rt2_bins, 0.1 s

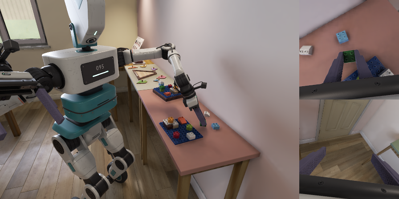R 357 -409 318, 82 -7 -56, 14 -94 31, 128. L 612 247 47, 46 20 -87, 40 -92 0, 30. Base. Camera 775 -547 554, -48 76 -44, 85 53 0

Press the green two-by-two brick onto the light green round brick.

0 128 128 128 128 128 128 0 122 122 133 128 128 143 219 128 128 128
